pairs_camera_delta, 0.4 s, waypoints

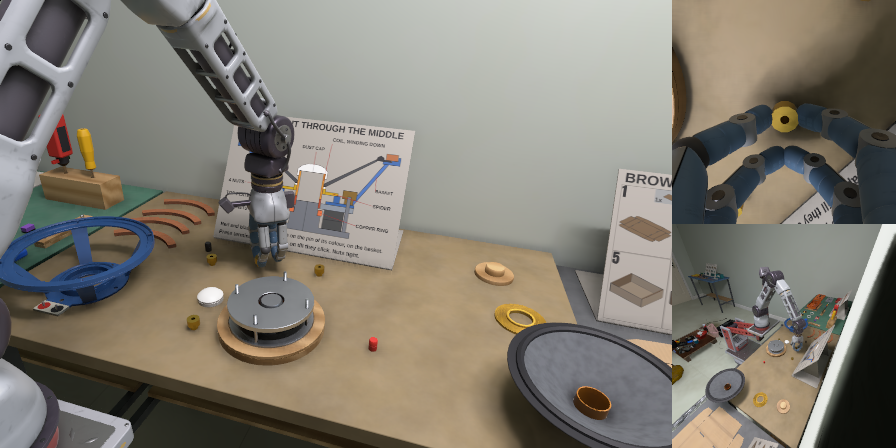R -139 64 872, -6 89 44, -41 -43 81, 15, tips 18 -15 146, 18 17 146, -18 5 146, -18 -6 146. Base. Camera 488, 5 -89 -45

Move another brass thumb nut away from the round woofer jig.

position x=-1 y=+10 z=+8 rotation rx=+0.2 ry=+0.0 rz=+0.0 grip=-15 thumb thumb_x=+0 thumb_y=+10 thumb_z=-5 index index_x=+0 index_y=-16 index_z=-6 middle middle_x=+0 middle_y=-17 middle_z=-8 ring ring_x=+0 ring_y=+17 ring_z=-8 | base forward=+0 left=+0 turn_left=+0.0
